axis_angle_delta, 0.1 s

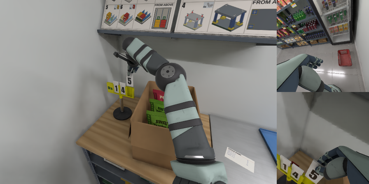R 617 -523 1268, 36 12 -92, 32 -95 0, 1, tips 12 33 104, 19 46 105, 5 46 104, -9 36 47. L 201 475 1459, 36 5 -93, 83 -47 30, 81, tips 13 10 103, 18 -89 104, 3 -89 105, -11 -90 102. Base. Head -47 33. Camera 115 -66 1574, 57 -61 -54, -73 -68 0

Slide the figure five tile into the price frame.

right position: 0.0 0.0 -0.1; rotation: -0.51 -0.34 0.79 0.3; gripper: 0.0; thumb: 0.1 1.0 -0.4; index: 0.0 -0.6 -0.3; middle: 0.0 -0.5 -0.2; ring: 0.0 0.0 0.0
left position: 0.0 0.0 0.0
base: 0.0 0.0 0.0
